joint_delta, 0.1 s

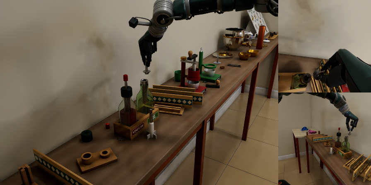R joints 46 103 -56 94 -114 60 -116, 407 -643 248, 1 2 -100, 51 -86 -1, 0, tips 15 35 125, 16 54 126, 7 45 65, -10 42 58, -22 41 52. Torso joints 710. Base. Camera 320 278 533, 12 -90 -41, -99 -11 -4

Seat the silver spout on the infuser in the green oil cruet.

R498500502503498501504500t501509498i501491497m500500500r500500500l501499501 B500500500
